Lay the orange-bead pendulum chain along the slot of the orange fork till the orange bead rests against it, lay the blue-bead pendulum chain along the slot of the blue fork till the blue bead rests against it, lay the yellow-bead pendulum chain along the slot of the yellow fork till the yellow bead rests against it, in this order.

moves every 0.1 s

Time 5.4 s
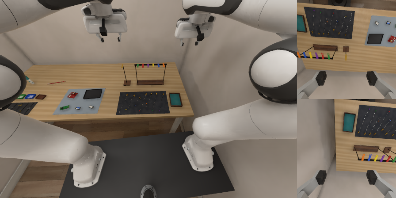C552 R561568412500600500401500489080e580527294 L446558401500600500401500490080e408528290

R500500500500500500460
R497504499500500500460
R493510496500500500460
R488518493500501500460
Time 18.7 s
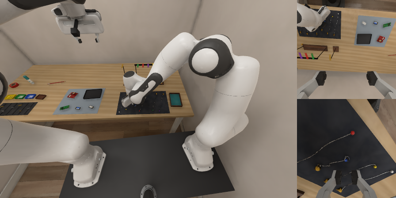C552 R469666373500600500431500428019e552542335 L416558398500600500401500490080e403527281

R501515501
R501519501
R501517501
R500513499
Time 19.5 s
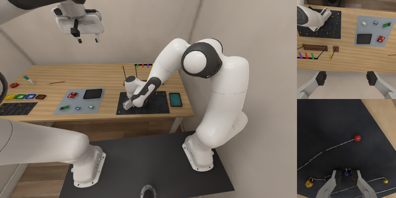C552 R470675373500600500431500428019e549547339 L416558398500600500401500490080e403527281

R500500500500500500490
R500500500500500500490
R500500500500500500490
hold
hold
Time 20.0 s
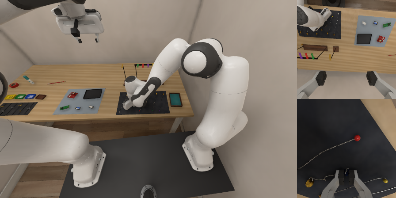C552 R470675373500600500431500428009e549547339 L416558398500600500401500490080e403527281

R500500500500500500495
hold
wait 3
R500492501
R500483502
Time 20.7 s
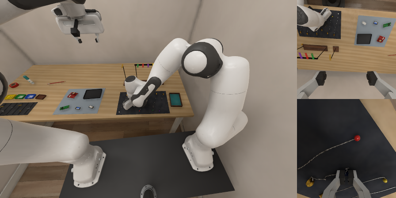C552 R470674373500600500431500428006e549546339 L416558398500600500401500490080e403527281

R501474505500504500500
R503470508500508500500
R503464511499512500500
R504460513499514500500
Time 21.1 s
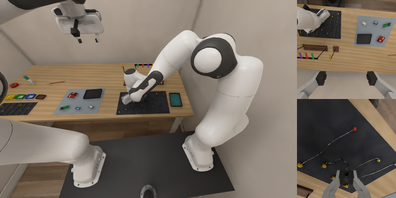C552 R471661377500600500423500436006e554540332 L416558398500600500401500490080e403527281

R506456516500516500500
R507455517500517499500
R509455519500516499500
R511456522500516500500
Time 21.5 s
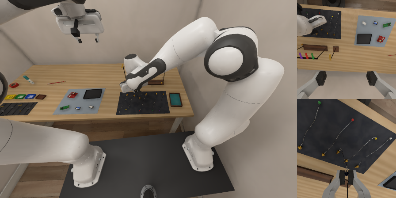C552 R474641384500600501409500458006e560534324 L416558398500600500401500490080e403527281

R513457524499516500500
R514461525499516499500
R517466526500516499500
R520471527500516500500
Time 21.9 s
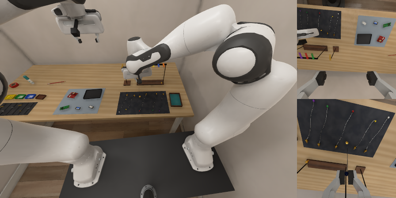C552 R480623395500600500402500482006e564532319 L416558398500600500401500490080e403527281

R524476528500513500500
R527480529500509500500
R532484530
R537487530
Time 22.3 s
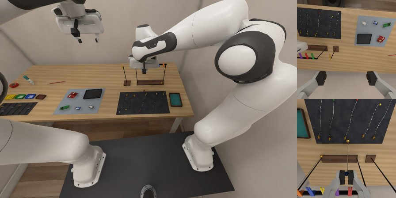C552 R493614408500600500400500496006e567531319 L416558398500600500401500490080e403527281

R540491528
R540493525
R536496521
R531497518
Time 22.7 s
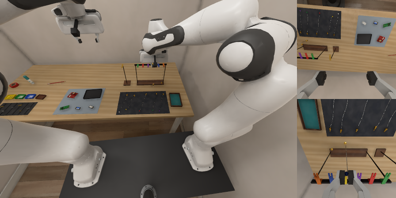C552 R510611419499600500400499496006e570531319 L416558398500600500401500490080e403527281

R524498516
R519499513
R513501510
R509501508
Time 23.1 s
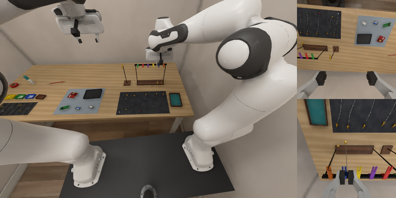C552 R519610425500600500400500496006e572531321 L416558398500600500401500490080e403527281

hold
R501500501
hold
hold
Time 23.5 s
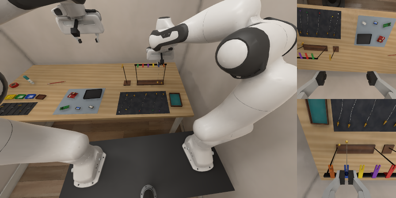C552 R520610426500600500400500496006e572531321 L416558398500600500401500490080e403527281

hold
hold
hold
hold
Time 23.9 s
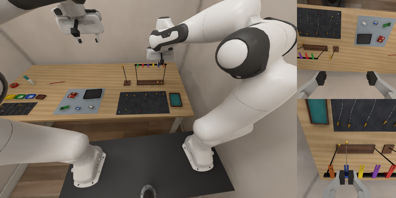C552 R520610426500600500400500496006e572531321 L416558398500600500401500490080e403527281

hold
hold
hold
hold
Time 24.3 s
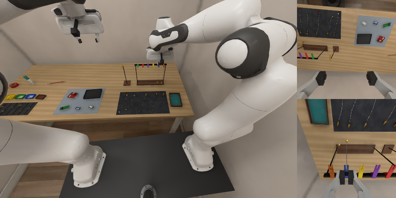C552 R520610426500600500400500496006e572531321 L416558398500600500401500490080e403527281

hold
hold
hold
hold
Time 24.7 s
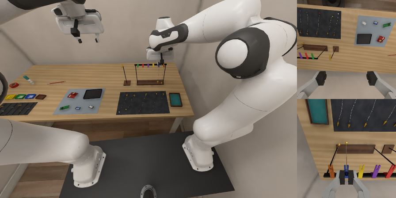C552 R520610426500600500400500496006e572531321 L416558398500600500401500490080e403527281

hold
hold
hold
hold
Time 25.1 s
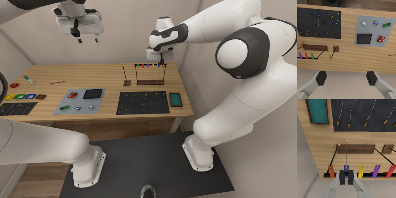C552 R520610426500600500400500496006e572531321 L416558398500600500401500490080e403527281

hold
hold
hold
hold
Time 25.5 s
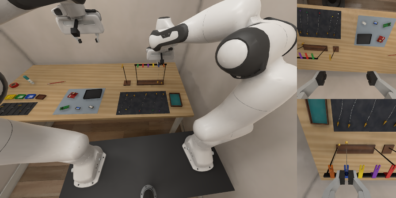C552 R520610426500600500400500496006e572531321 L416558398500600500401500490080e403527281

hold
hold
hold
hold
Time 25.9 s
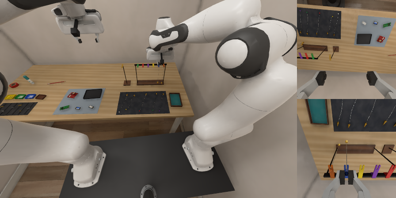C552 R520610426500600500400500496006e572531321 L416558398500600500401500490080e403527281

hold
hold
hold
hold
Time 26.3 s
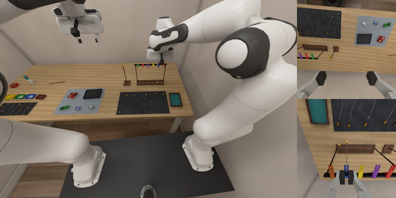C552 R520610426500600500400500496006e572531321 L416558398500600500401500490080e403527281

hold
hold
R500505502
R500510505
